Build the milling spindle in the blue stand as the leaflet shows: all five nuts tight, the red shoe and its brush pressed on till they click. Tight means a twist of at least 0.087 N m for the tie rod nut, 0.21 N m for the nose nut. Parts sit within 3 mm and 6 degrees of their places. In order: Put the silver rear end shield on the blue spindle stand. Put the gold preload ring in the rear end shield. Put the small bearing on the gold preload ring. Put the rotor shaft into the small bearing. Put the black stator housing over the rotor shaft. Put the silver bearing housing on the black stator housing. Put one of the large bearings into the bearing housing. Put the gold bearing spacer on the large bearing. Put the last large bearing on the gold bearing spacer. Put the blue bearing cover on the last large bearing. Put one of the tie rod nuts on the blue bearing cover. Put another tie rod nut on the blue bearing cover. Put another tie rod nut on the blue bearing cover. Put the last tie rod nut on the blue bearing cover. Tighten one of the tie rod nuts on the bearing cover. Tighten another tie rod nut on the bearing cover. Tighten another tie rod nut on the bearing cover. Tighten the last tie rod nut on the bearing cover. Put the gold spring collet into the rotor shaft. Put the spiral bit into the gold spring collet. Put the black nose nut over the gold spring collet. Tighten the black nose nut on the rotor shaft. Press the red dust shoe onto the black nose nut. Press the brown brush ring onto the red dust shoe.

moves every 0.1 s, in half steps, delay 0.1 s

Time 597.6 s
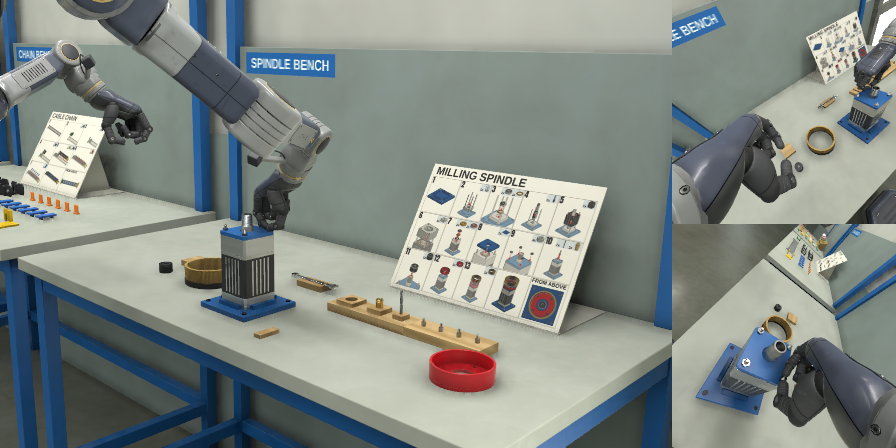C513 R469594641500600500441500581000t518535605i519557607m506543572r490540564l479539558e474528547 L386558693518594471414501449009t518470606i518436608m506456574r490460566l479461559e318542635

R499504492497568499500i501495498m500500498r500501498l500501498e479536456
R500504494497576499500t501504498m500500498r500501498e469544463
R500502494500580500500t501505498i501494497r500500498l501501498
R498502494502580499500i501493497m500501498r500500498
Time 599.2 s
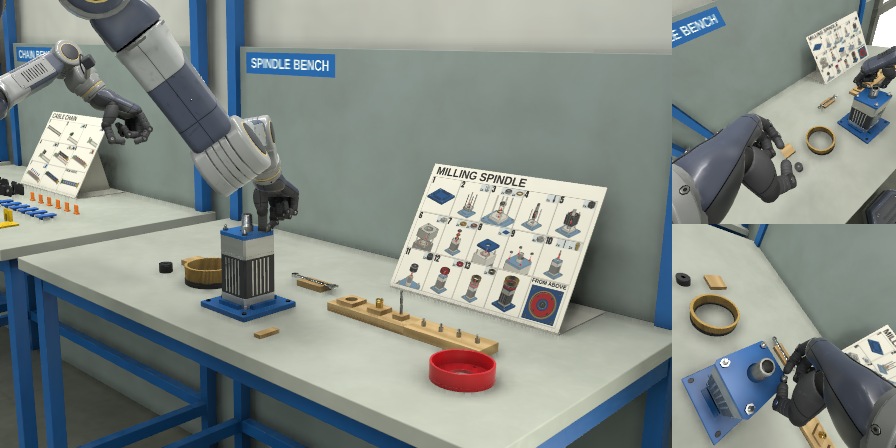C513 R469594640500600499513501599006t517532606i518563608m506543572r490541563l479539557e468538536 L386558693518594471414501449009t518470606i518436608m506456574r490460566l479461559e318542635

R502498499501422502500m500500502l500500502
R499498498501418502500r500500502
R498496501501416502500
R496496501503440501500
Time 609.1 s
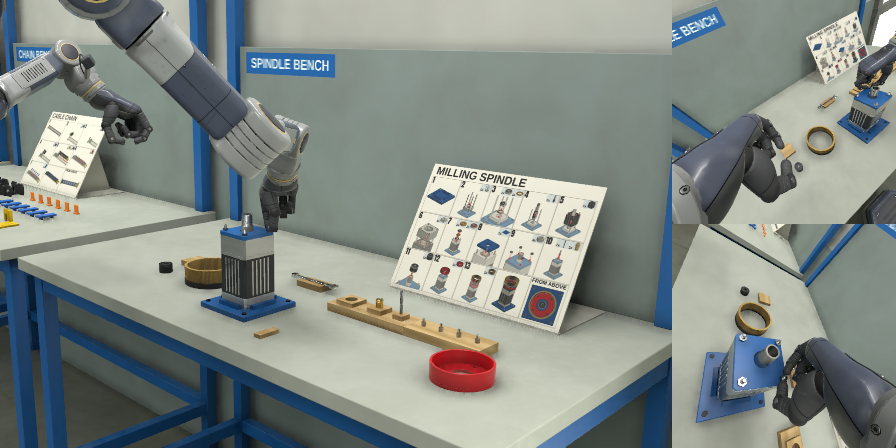C513 R469595640500600500478500597002t518535606i518559607m507544574r490540566l479539559e470535539 L386558693518594471414501449009t518470606i518436608m506456574r490460566l479461559e318542635

R501502497i501496501
Ri500496501
Rt500502498i500498499r500500499
Ri500497498m500500499r500500498l500500499
Rm500500498l500501498
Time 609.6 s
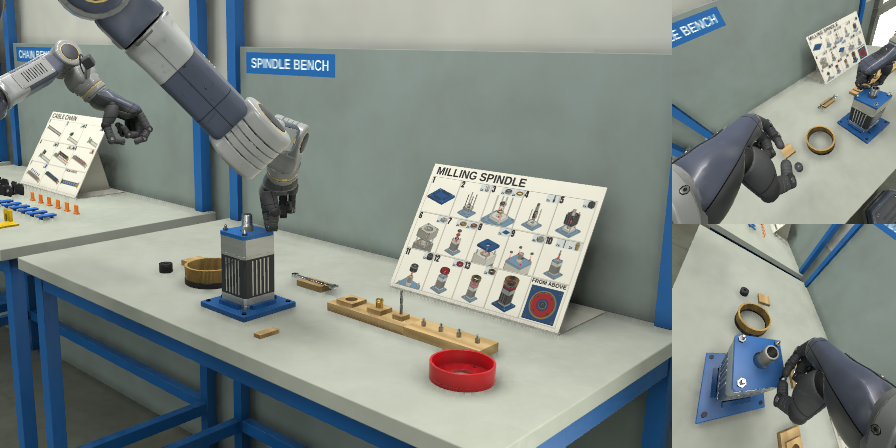C513 R469595640499600500478500597000t518536606i519557608m507544574r490540566l479539559e470535539 L386558693518594471414501449009t518470606i518436608m506456574r490460566l479461559e318542635

Rr500500498
Rt500503499m500500498r500500498
R500502496500504500500t501505498i501496498l500500499
R500502496500512500500i501495498m500500498r500500498l500500499
R500502494500520500500t501506498l500500499
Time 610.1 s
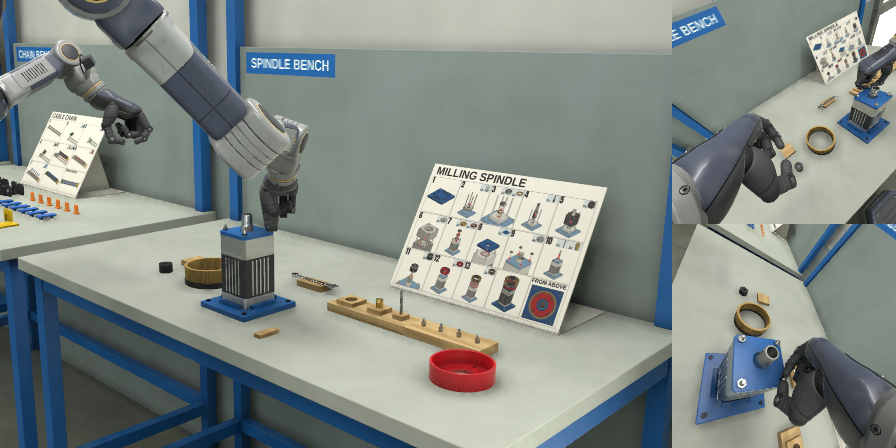C513 R469595641499600500480500598000t518535606i519556607m507544571r490540563l479540557e470535539 L386558693518594471414501449009t518470606i518436608m506456574r490460566l479461559e318542635

R500502494499524498500t501507497i501494497r500501499
R500502496499524498500i501493497m500500499r500501499l501500499
R500504496500524500500t501507496i501492496
R502504495500524500500
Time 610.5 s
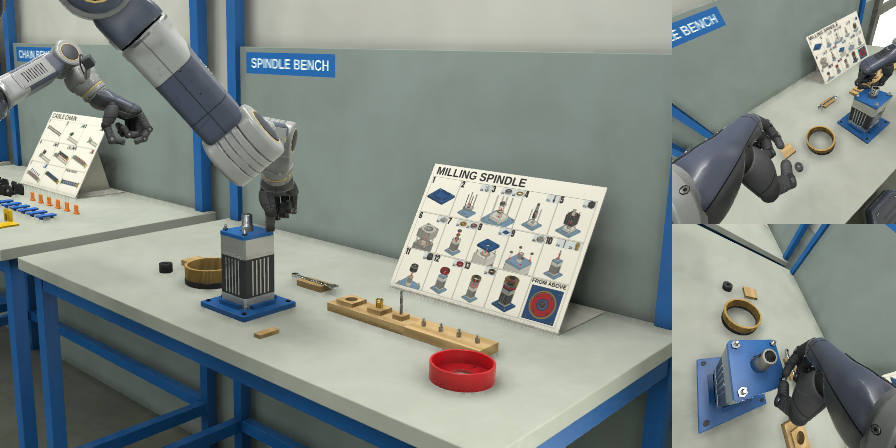C513 R469595640500600500499500600000t517536606i519557608m507544569r490541562l479540556e467538536 L386558693518594471414501449009t518470606i518436608m506456574r490460566l479461559e318542635

R502504495498524501500t502509496i502491495m500500499r500500499l500500499e491506499
R502504495498520501500
R500504496499512498500t503510495i502490494m500500499r500500499
hold
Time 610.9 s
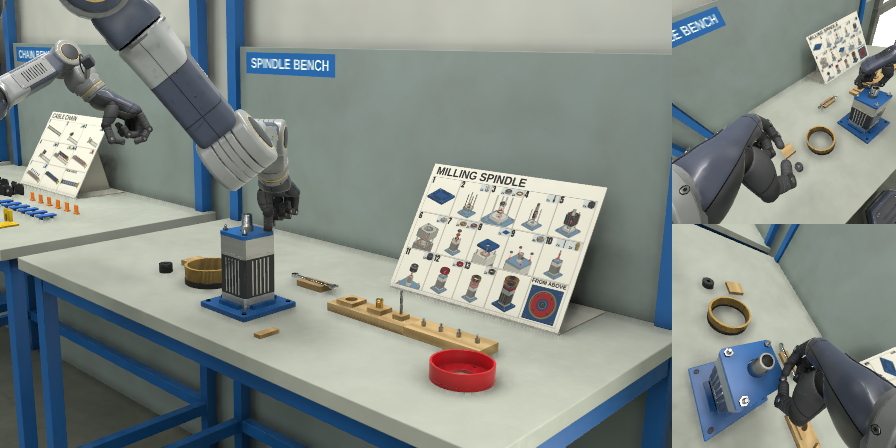C513 R469595640499600500511500599000t517535606i520557608m507544569r490541561l479540555e466539536 L386558693518594471414501449009t518470606i518436608m506456574r490460566l479461559e318542635

Rt503512494i501489493m500500499r500501499l500501499
hold
Rt502508496i502493496r500500499
R500502496t500501499i500499499r500499500l500499501
Rt500499500i500501500m500500501r500499501
Rt499497501i499503500
Rt500495500i500504500
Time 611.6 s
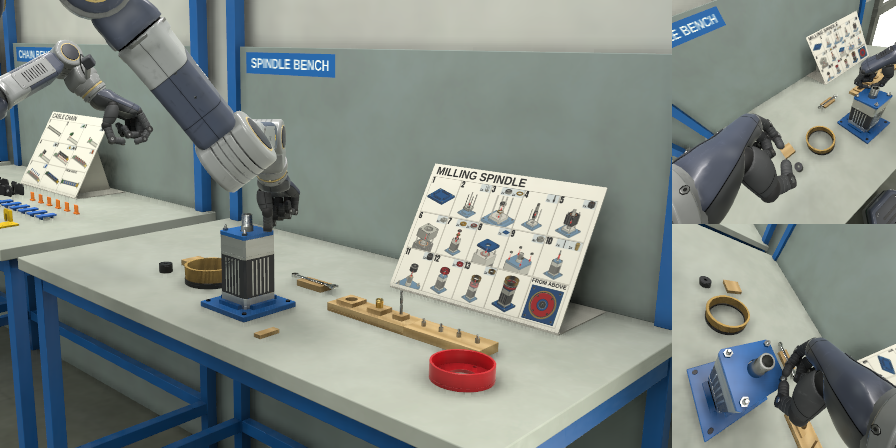C513 R469595640500600500512500599000t516535606i519557607m507544568r490541560l478540555e465540536 L386558693518594471414501449009t518470606i518436608m506456574r490460566l479461559e318542635

Rt500495501i499505500
Rt500496501i499504501
Rt500499500i499504501
R499498496
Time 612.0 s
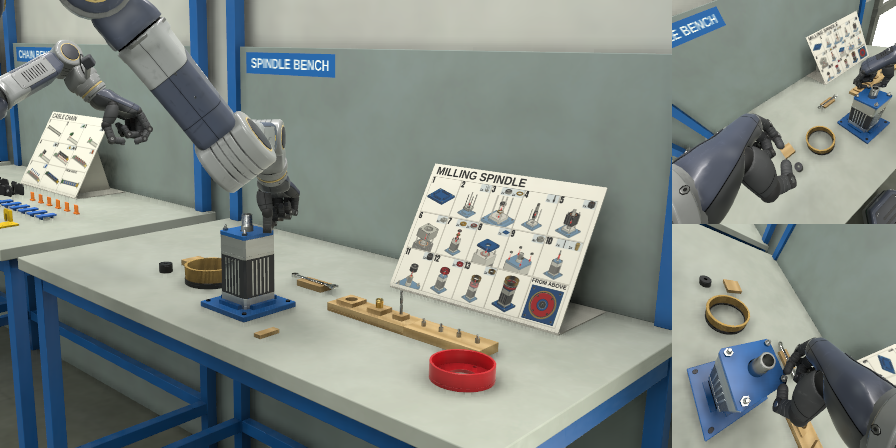C513 R469595640500600500513500599007t516530606i518561607m507544569r490541561l478540555e465540536 L386558693518594471414501449009t518470606i518436608m506456574r490460566l479461559e318542635

R499492496
R499490498i500501501
R501492497m500500502r500500502l501500501
Rt501500500m500500504l501500502
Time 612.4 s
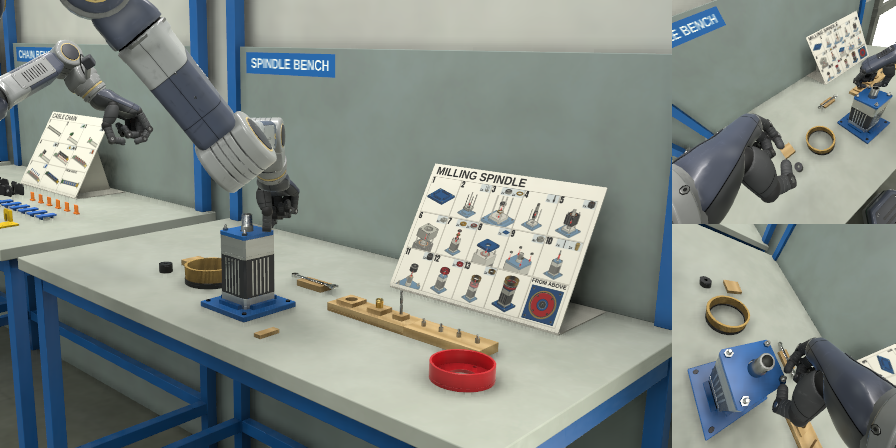C513 R469594640500600499513501599009t516530606i518564608m507544569r490541561l478540555e465540536 L386558693518594471414501449009t518470606i518436608m506456574r490460566l479461559e318542635

hold
R499498498m499500503r500500502l500500502
Rr500500502l500500502
Rm500500502
R499484498m500500501r500500502
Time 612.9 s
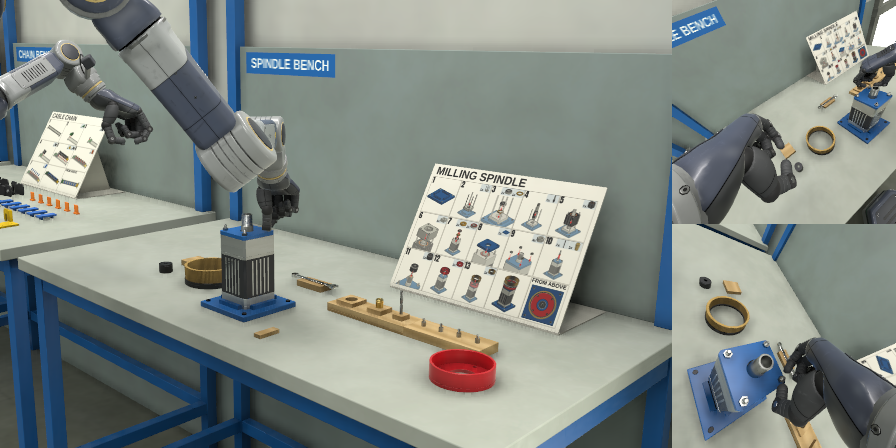C513 R469593640500600500513500599009t517530606i518564608m506544573r490541564l479539558e466539536 L386558693518594471414501449009t518470606i518436608m506456574r490460566l479461559e318542635

R499468498l500500501
R500464496
R500468496
R501480497
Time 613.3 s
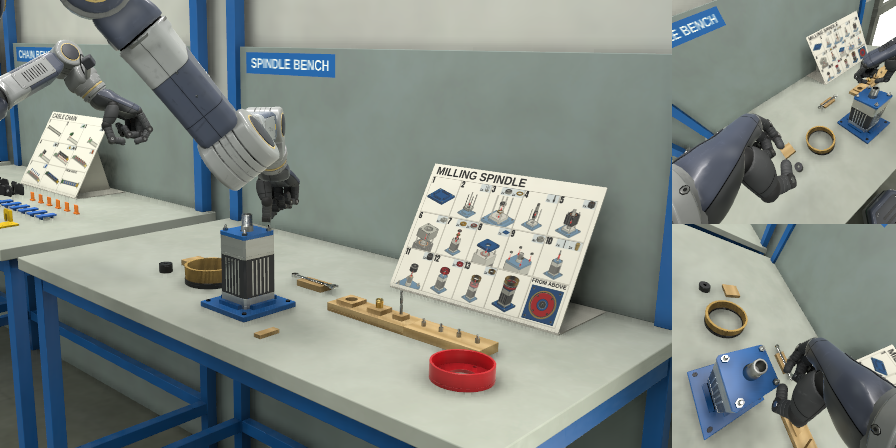C513 R469588640500600500513500599009t517530606i518564608m506544574r490541566l479539559e467538536 L386558693518594471414501449009t518470606i518436608m506456574r490460566l479461559e318542635

R499492498
hold
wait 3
Rt501498503i499503504
Rt501489513i497514514
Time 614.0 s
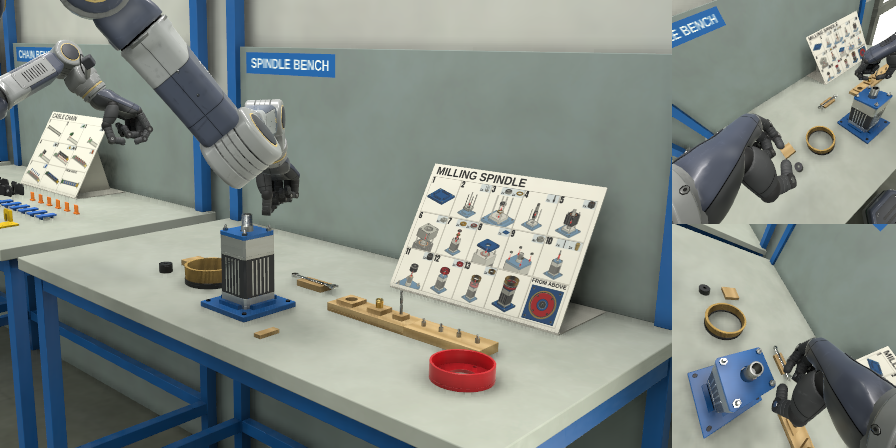C513 R469586640500600500513500599009t517530606i518564608m506544574r490541566l478539560e467538536 L386558693518594471414501449009t518470606i518436608m506456574r490460566l479461559e318542635

Rt500474518i497529517
Rt499464514i499533511
Rt498470505i500526502
Rt498482499i501514498
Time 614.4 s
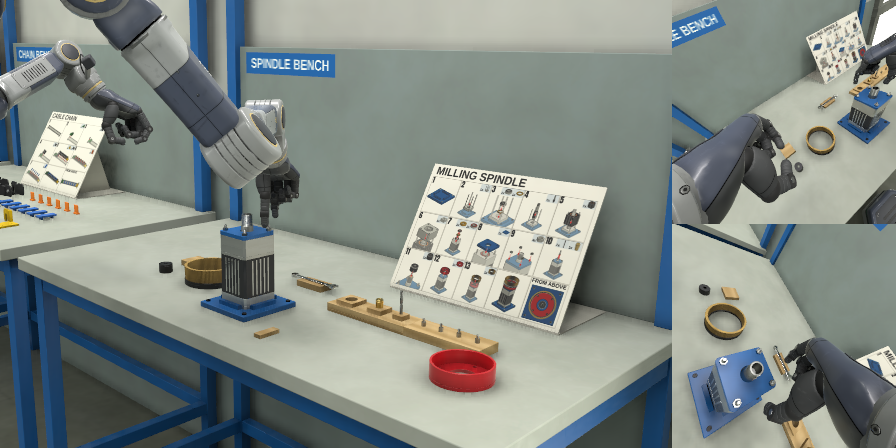C513 R469586640500600500513500599062t517495625i515600625m506544574r490541566l478539560e467538536 L386558693518594471414501449009t518470606i518436608m506456574r490460566l479461559e318542635

Rt498493498
Rt499497499
R501498497t500505501i500498501
R516508492500506500500t500514501i500490501
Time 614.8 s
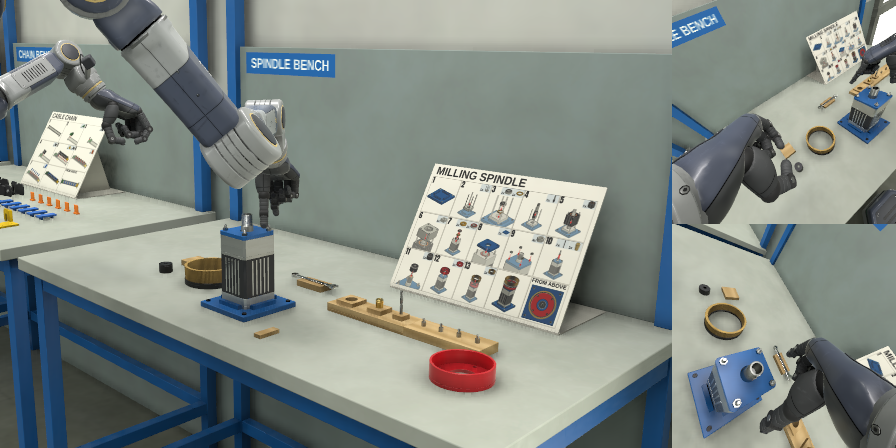C513 R469586640500600500513500599070t515489623i515605624m506544574r490541566l478539560e467538536 L386558693518594471414501449009t518470606i518436608m506456574r490460566l479461559e318542635

R537518484500512500500t500516501i500488501e503500490
R559530476501520502500t499512500i499487500
R577538471500526500500t499512500i499488500
R582544467500528500500t500514500i500487500
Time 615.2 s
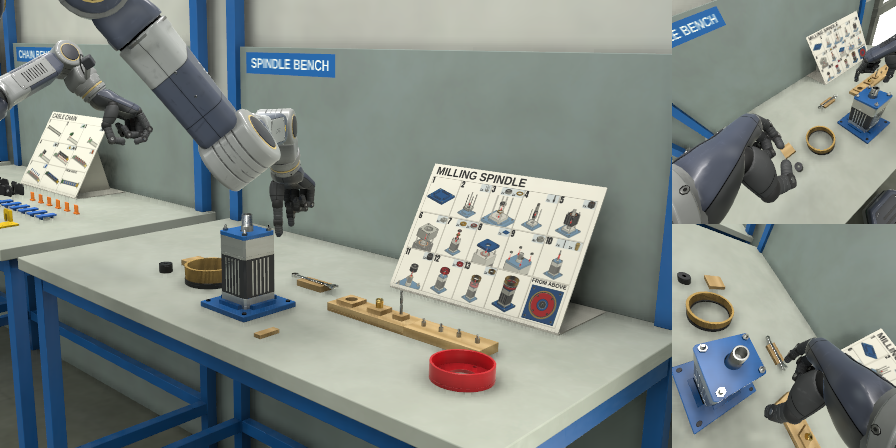C513 R479591637499600499524501597047t515505624i515591625m506544574r490541566l478539560e467539534 L386558693518594471414501449009t518470606i518436608m506456574r490460566l479461559e318542635

R584544467500528500500t500514500i500487500
R586544468500530500500t500511500i500488500
R586544468501530497500t500509500i500488500e505496502
R584544468501528497500t501504499i501494499
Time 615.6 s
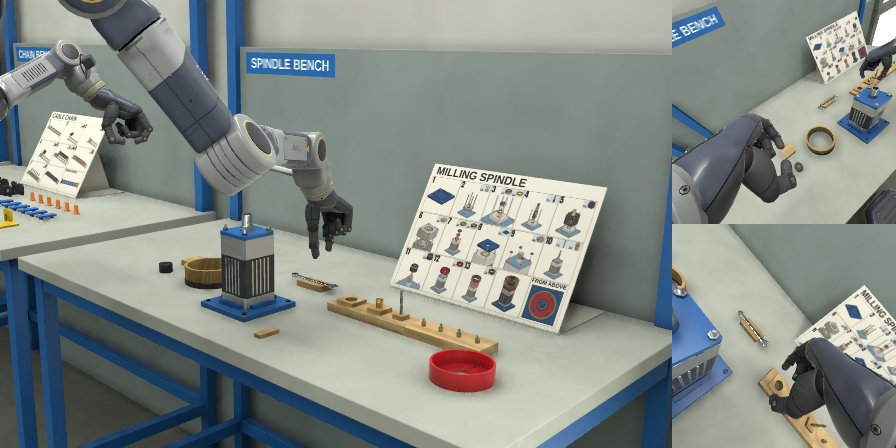C513 R500602629499600499547501588022t515522625i515573625m506544574r490541566l478539560e466540532 L386558693518594471414501449009t518470606i518436608m506456574r490460566l479461559e318542635

R586544468499528498500t500498500i500499500
R581542470500528500500t500501500i500498500
R575538472502526499500t501516496i502484496m500500498r500500498l500500498
R559530476501522497500t500504500i500497500m500500501r499500500l501500500
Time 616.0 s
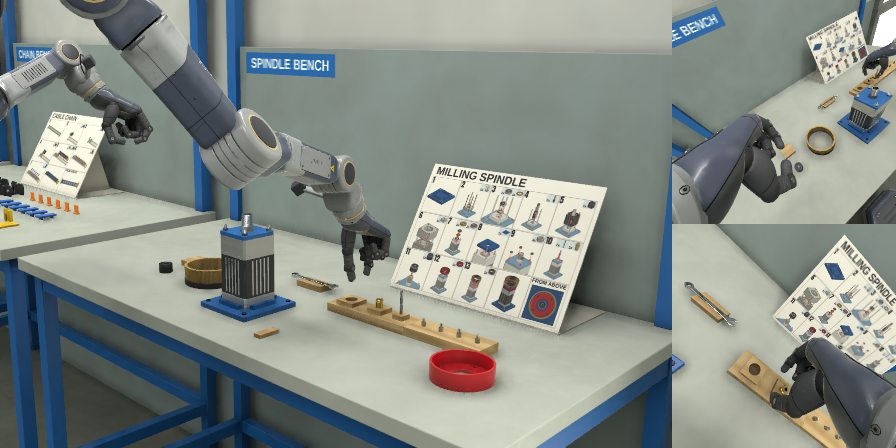C513 R518612623499600500564501577015t515526624i516567625m506544574r490541566l478539559e468538536 L386558693518594471414501449009t518470606i518436608m506456574r490460566l479461559e318542635

R544522481499516498500t501512497i501489497m500500499r500500499l500500499
R524510489t499493502i498507502m500500501r500500501l500500501
R507502495
Rm500500501
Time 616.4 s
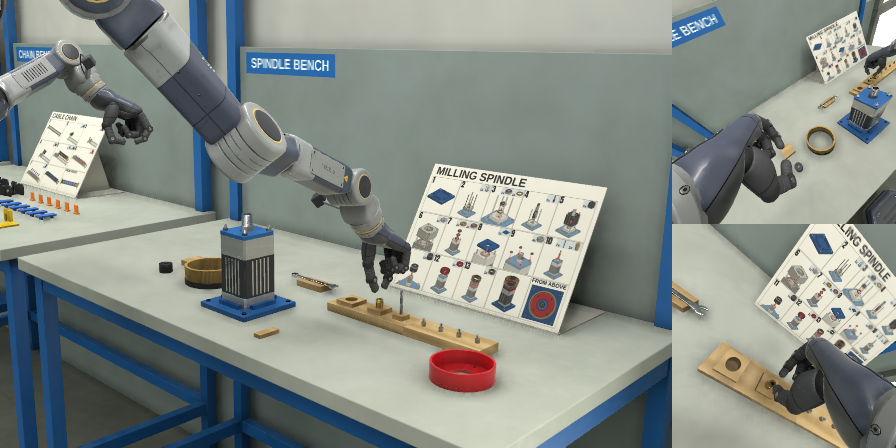C513 R524615621499600499569501572011t515528624i515565625m506544574r490540566l478539559e469536539 L386558693518594471414501449009t518470606i518436608m506456574r490460566l479461559e318542635

hold
R499498496500502500500
hold
R497506499
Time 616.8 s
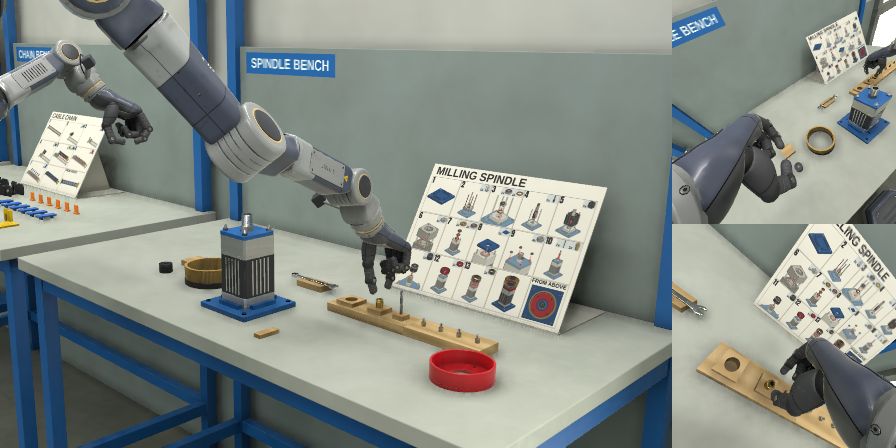C513 R524615621499600499570501572016t515525624i515568625m506544574r490541566l478539559e469536539 L386558693518594471414501449009t518470606i518436608m506456574r490460566l479461559e318542635

R496522500502500499500
R496532500
R497532499
R499522498
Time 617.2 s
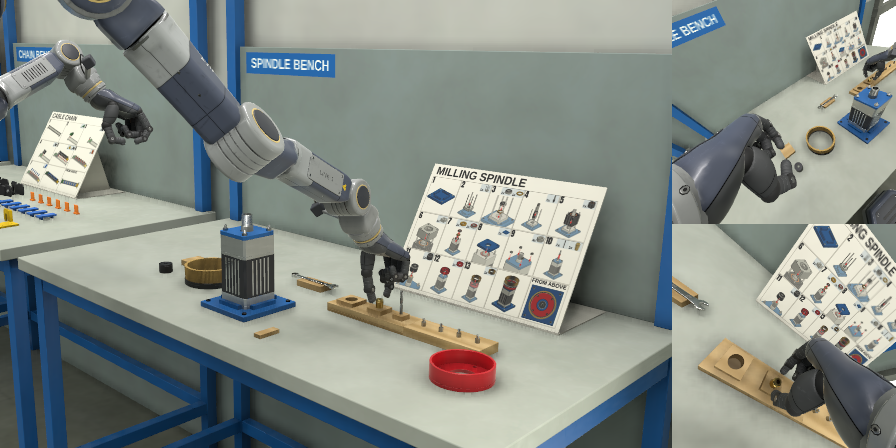C513 R524621621499600500570501571016t515525624i515568625m506544574r490541566l478539559e468536542 L386558693518594471414501449009t518470606i518436608m506456574r490460566l479461559e318542635

R499510498
hold
hold
Rt500506500i500496500
hold
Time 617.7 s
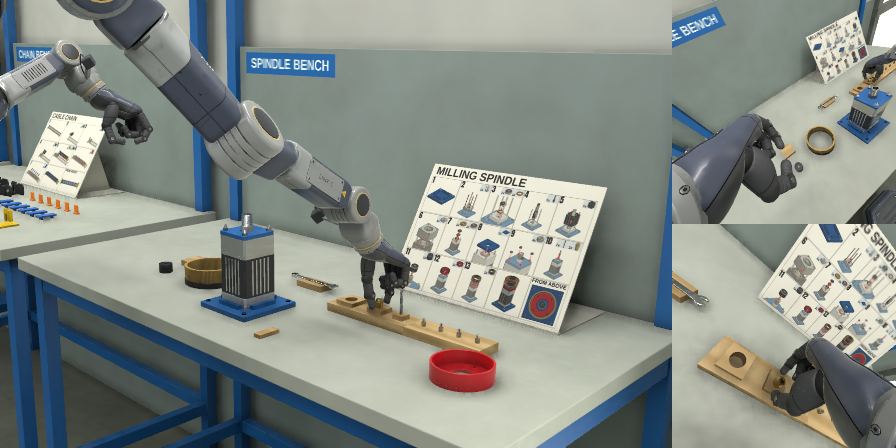C513 R524623621500600500570500571016t515525624i515568625m506544574r490541566l478539559e467536544 L386558693518594471414501449009t518470606i518436608m506456574r490460566l479461559e318542635

Rt500506500i500496500
Rt500505500i500496500
Rt500505500i500496500
Rt500505500i500496500
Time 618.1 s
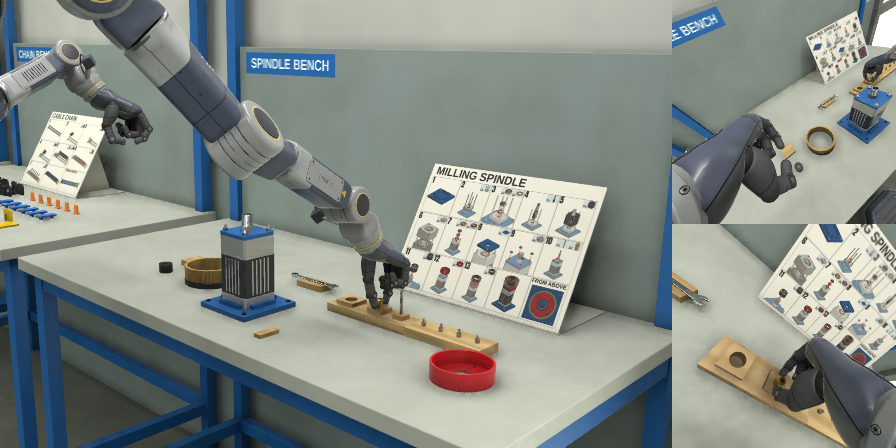C513 R524623621500600500570500571005t515533625i515562625m506543574r490541566l478539559e467536544 L386558693518594471414501449009t518470606i518436608m506456574r490460566l479461559e318542635

Rt500501500i500495500
Rt501504499i501496499
Rt501508497i501492497m500500497r500500498l501500498
Rt501512496i501492497r500500497
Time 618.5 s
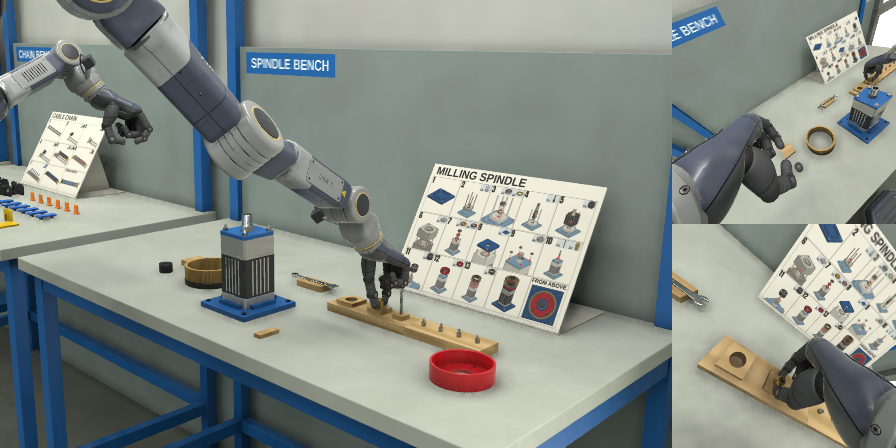C513 R524623621500600500570500571004t515533625i516560626m506544574r490541566l478539559e467536544 L386558693518594471414501449009t518470606i518436608m506456574r490460566l479461559e318542635

Rt501511496m500500497l501500497
Rt501511497i502490497m500500497r500500497
Rt501510497m500500497r500500497l501500498
Rt500507498i501493498m500500497l500500498
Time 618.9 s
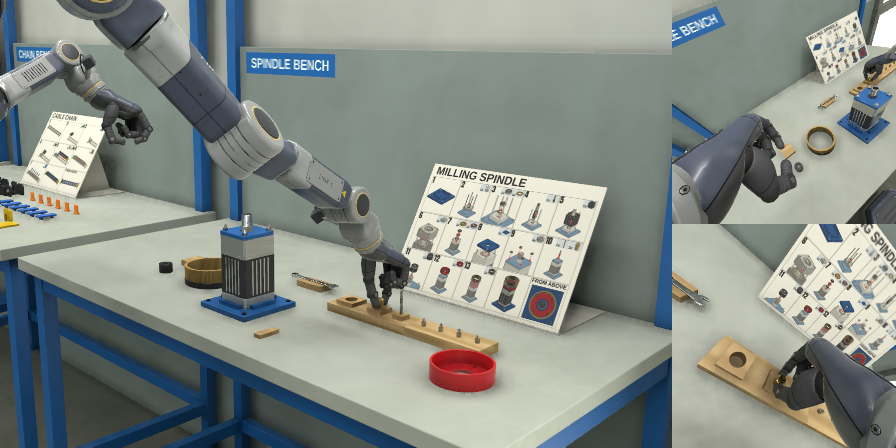C513 R524623621500600500570500571002t515535624i516560625m506544570r490540562l479539556e467536544 L386558693518594471414501449009t518470606i518436608m506456574r490460566l479461559e318542635

Rt500504499i500496499m500500497r500500497l500500498
Rm500500497r500501498l500501498
Rm500500499l500501499
R497496497
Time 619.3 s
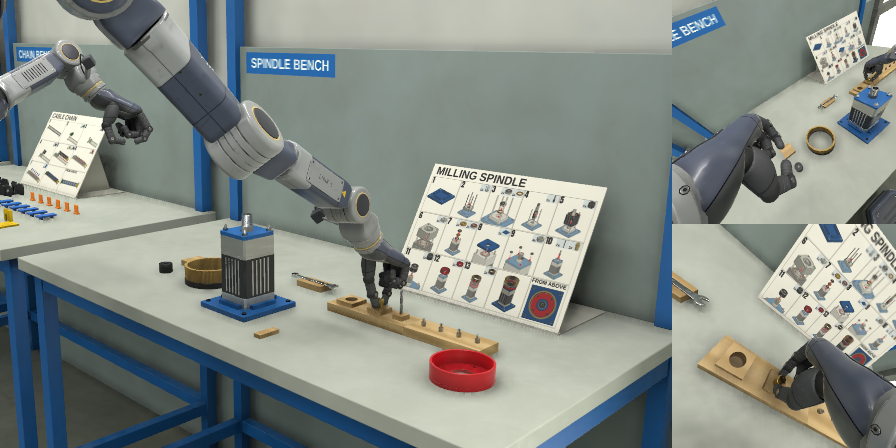C513 R524623621500600500570500571003t515534624i515561625m506544567r491541559l479540554e467536544 L386558693518594471414501449009t518470606i518436608m506456574r490460566l479461559e318542635

hold
R497498497
hold
hold
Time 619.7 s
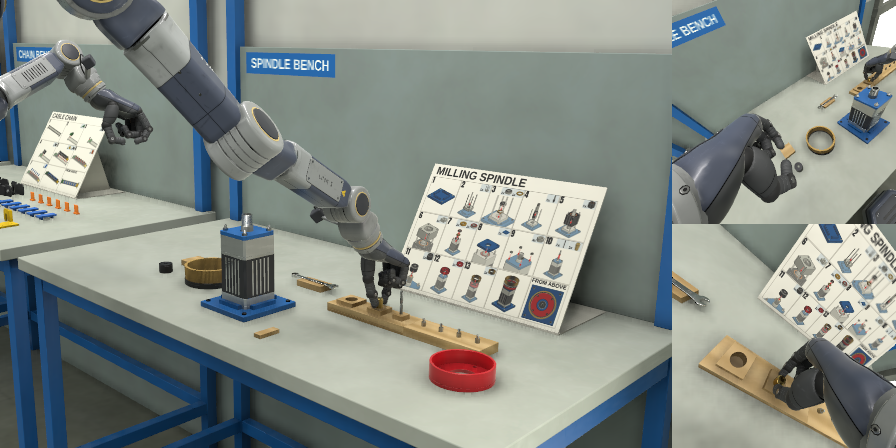C513 R524623621500600500570500571003t515534624i515561625m507544567r491541559l479541554e467536543 L386558693518594471414501449009t518470606i518436608m506456574r490460566l479461559e318542635

R499482498
R499464498t501505499m500500501r499500501l500500501
R497450497e510498471
R496440495
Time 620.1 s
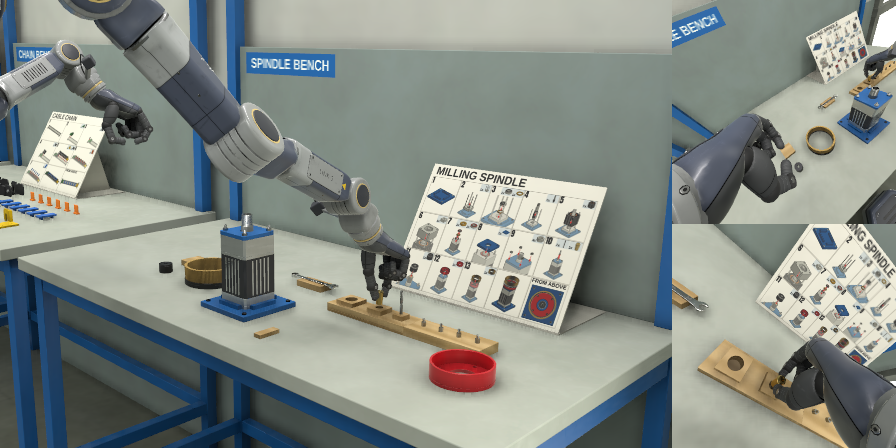C513 R524616621500600500570500571003t515534624i515561625m507544568r490541560l478541554e468537539 L386558693518594471414501449009t518470606i518436608m506456574r490460566l479461559e318542635

R499434496
R499438498500500500500t501506498i501494498
R499448498t501507498i501493498m500500499r500501499l501500499
R499462498m500500498
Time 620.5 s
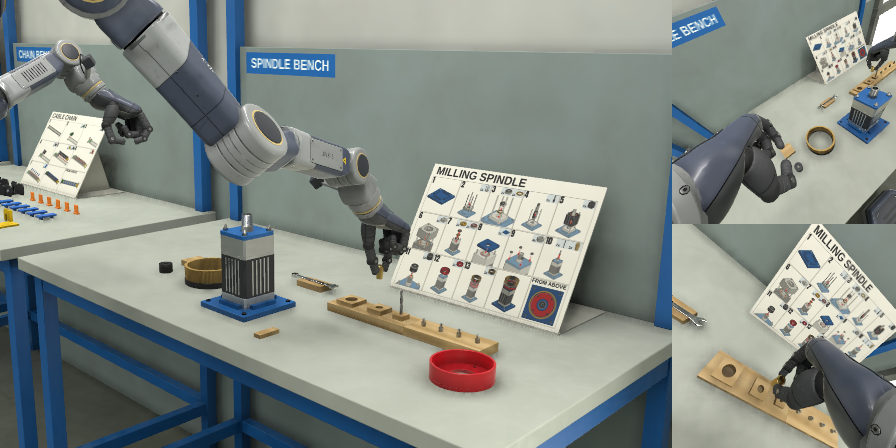C513 R524603621500600500570500571003t515535624i516561625m507544568r490541560l478541554e469537533 L386558693518594471414501449009t518470606i518436608m506456574r490460566l479461559e318542635

R499480498r500501498
Rt500505499i501495499l500500499
Rr500501500
Rm500500501r500500501l500500501
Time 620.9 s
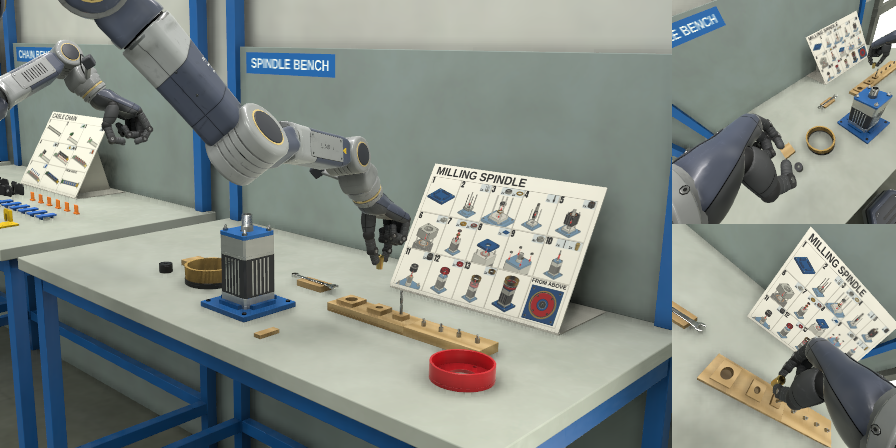C513 R524601621500600500570500571003t515534625i516561626m507544566r490542558l478541553e470536533 L386558693518594471414501449009t518470606i518436608m506456574r490460566l479461559e318542635

R496496500
R476488505
R450480510
R427470517e484514491
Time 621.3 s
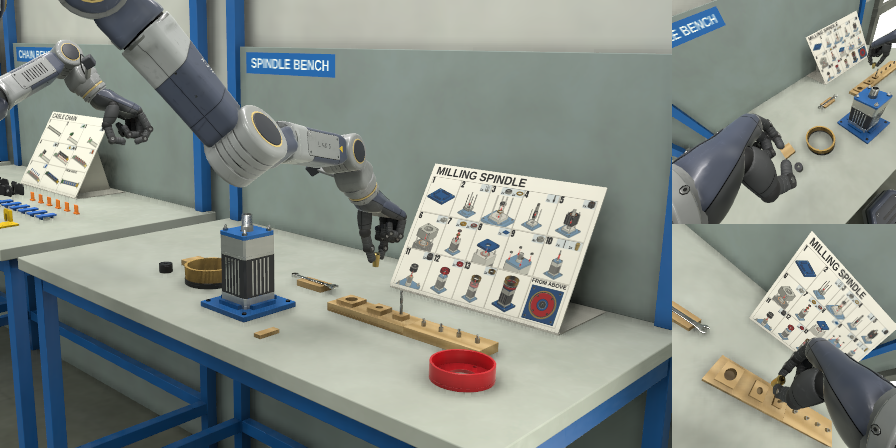C513 R519599623500600500570500572003t515534625i516561626m507544567r490542560l478541554e468538532 L387558693518594471414501449009t518470606i518436608m506456574r490460566l479461559e318542635

R412462522e483514496
R405460525t501506498i501494498e480514503
R403458526t501507498i501493498l501500499e480514510
R405458525t501508498i501492498m500500499r500500499e484510515
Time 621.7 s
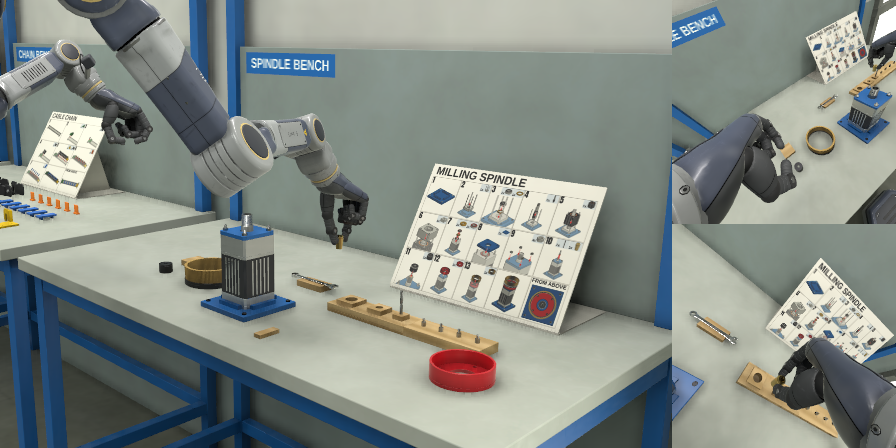C513 R499590628500600500570500571003t515535624i516561625m507544567r490542560l478541554e463542531 L386558693518594471414501449009t518470606i518436608m506456574r490460566l479461559e318542635

R405460525t501509497i501491497m500501498r500501498l500500498e488506519
R405460525t501510497i501490497m500500497r500501497e491502527
R402460524m500501498l500501498e493500533
R402458524m500500498e495498538
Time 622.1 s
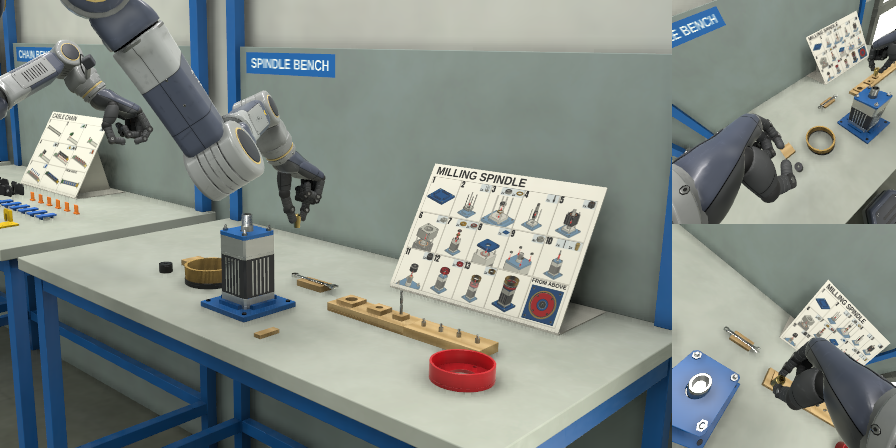C513 R480583633500600500570500571003t515535624i516560625m507544565r490543557l478541552e461543535 L386558693518594471414501449009t518470606i518436608m506456574r490460566l479461559e318542635

R407458524e497494544
R416464521e497490544
R430474518
R457498510
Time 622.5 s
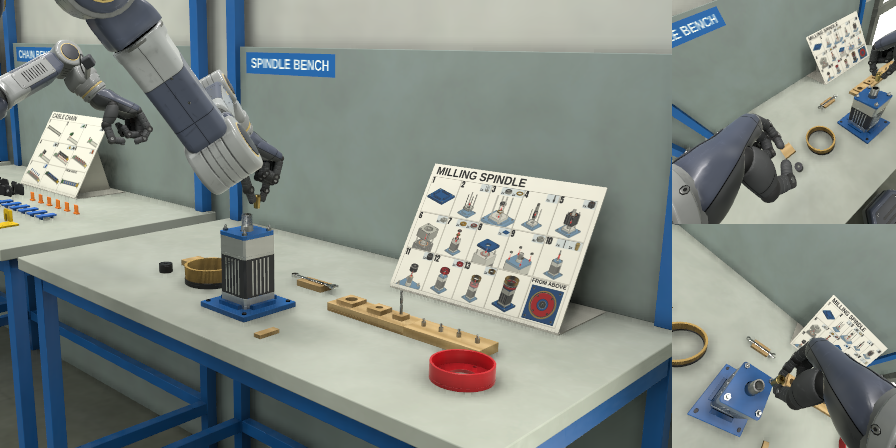C513 R459574639500600500570500571003t515535624i516560625m507545563r490543557l478542551e459541545 L386558693518594471414501449009t518470606i518436608m506456574r490460566l479461559e318541635

R482520503t501508498i501492498r500500499
R495518498t501505499i501495499
Rt501504499i501496499m500500502r500499501l500499501
R500500496m500500503r500499503l501499502
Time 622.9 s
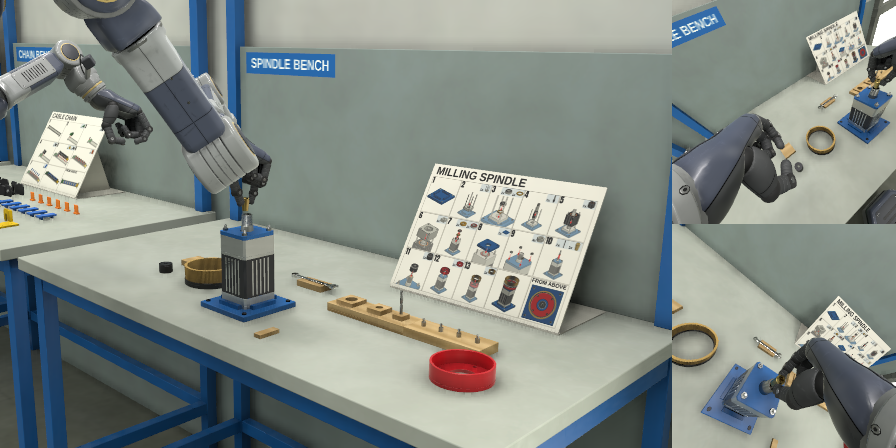C513 R457577640500600500570500571003t515534625i516561626m507545563r490542556l478541551e458542546 L386558693518594471414501449009t518470606i518436608m506456574r490460566l479461559e318542635

Rm500500503l501499503
R499498496502500499500t500505499m500500503r500500502
R500500496505500496500
R504502492507500495500
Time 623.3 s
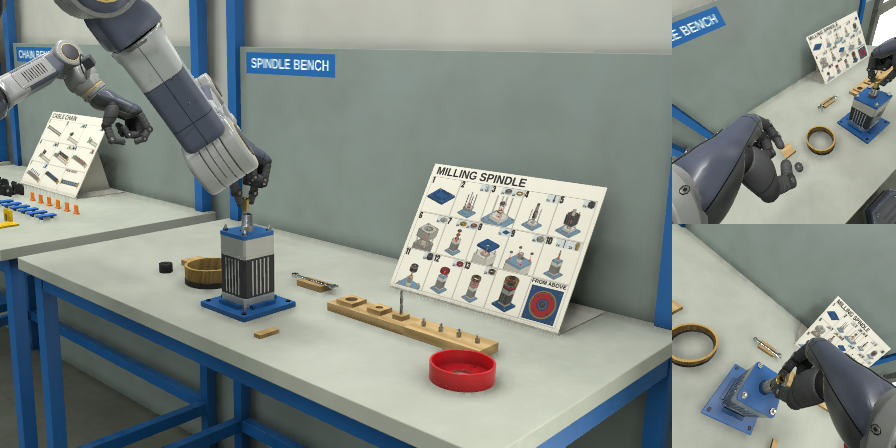C513 R457577640501600501570499571003t515534625i516561626m507544567r490542559l479540554e458542545 L386558693518594471414501449009t518470606i518436608m506456574r490460566l479461559e318542635

R503500490507500497500
R504500492507500497500
R500500496
hold
